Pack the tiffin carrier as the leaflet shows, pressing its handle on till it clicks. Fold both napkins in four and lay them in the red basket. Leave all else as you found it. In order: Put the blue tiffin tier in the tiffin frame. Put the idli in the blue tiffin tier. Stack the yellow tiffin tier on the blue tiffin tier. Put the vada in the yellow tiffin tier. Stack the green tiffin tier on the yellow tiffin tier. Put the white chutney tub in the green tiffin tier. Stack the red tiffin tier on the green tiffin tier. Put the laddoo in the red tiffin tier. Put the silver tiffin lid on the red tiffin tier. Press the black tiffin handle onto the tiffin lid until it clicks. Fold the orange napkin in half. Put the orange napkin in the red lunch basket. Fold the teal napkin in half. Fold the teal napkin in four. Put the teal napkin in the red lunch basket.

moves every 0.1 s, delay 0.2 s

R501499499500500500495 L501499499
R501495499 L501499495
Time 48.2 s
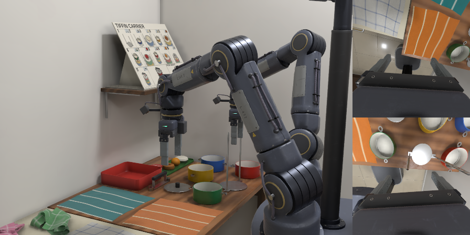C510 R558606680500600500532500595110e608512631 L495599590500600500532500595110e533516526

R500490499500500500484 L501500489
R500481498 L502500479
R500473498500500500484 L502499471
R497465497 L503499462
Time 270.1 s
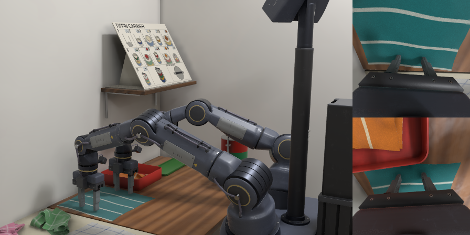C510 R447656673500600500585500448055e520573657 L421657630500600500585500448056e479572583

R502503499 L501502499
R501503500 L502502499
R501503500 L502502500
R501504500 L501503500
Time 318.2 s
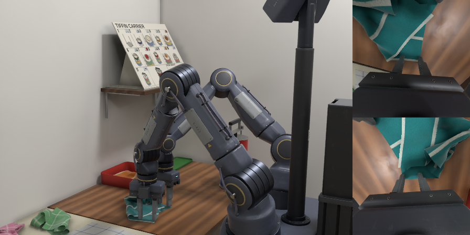C510 R488657641501600500422500563036e541548668 L474657608500600501597500476037e501537566

R501502500 L501502500
R501503499
R501503499 L500502499
L500502499
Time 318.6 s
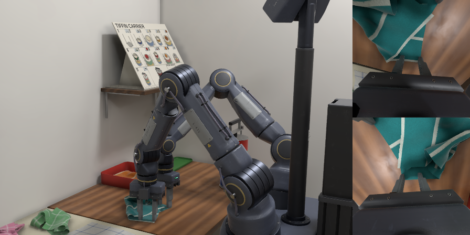C510 R488658641500600500422500563036e541548668 L474657608500600501597500476037e501537567

L500502500
L500503500500500500497
L500503500500500500508
hold
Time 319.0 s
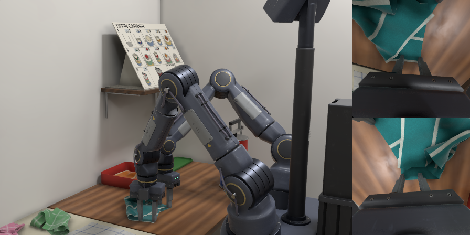C510 R488658641500600500422500563036e541548668 L474658608500600501597500476037e500537567

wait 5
R501502499500500500496 L501502499500500500497
hold
L501501499500500500497
L501501499500500500497
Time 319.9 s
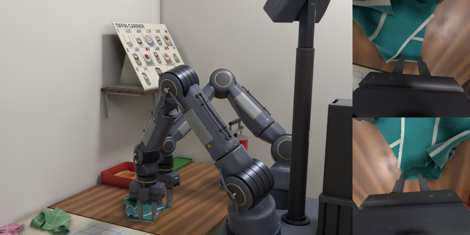C510 R488658641500600500422500563036e541548668 L474658608500600501597500476035e500537567

hold
L501502499
hold
hold
hold
hold
L501501499
hold
L501502499
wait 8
L501501499
hold
L501502499
hold
hold
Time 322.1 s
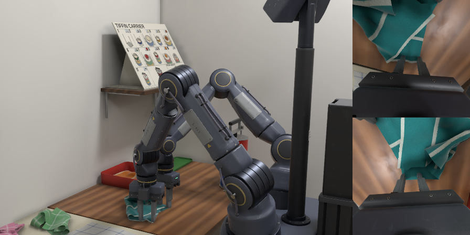C510 R488658641500600500422500563032e541548668 L474658608500600501597500477032e500537567

hold
hold
hold
hold
hold
hold
hold
hold
L501501499
hold
L501502499
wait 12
L501501499
R501502500499500500495 L501501499499500500495
L501502499
R501502500500500500500 L502502500500500500495
hold
R501502499 L501502499
hold
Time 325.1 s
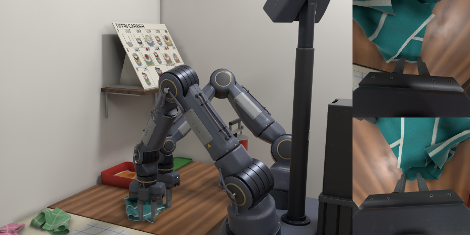C510 R487658641500600500422500563027e541548668 L474658608500600501597500477028e500537567

R501502499500500500495 L501501499500500500495
hold
L501502499
hold
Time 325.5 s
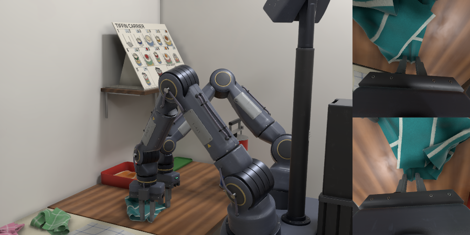C510 R487658641500600500422500563022e541548668 L474658608500600501597500477022e500537567

R501502499500500500496 L501502499500500500495
hold
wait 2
R501502499500500500495 L501502499500500500495
hold
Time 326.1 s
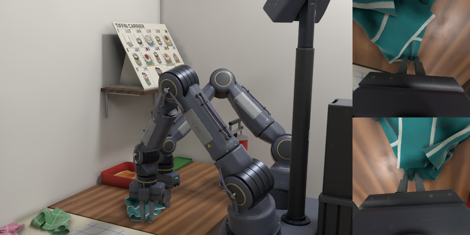C510 R488658641500600500422500563019e541548668 L474658608500600501597500477018e500537567

hold
hold
R501502500499500500496 L501501499499500500496
hold
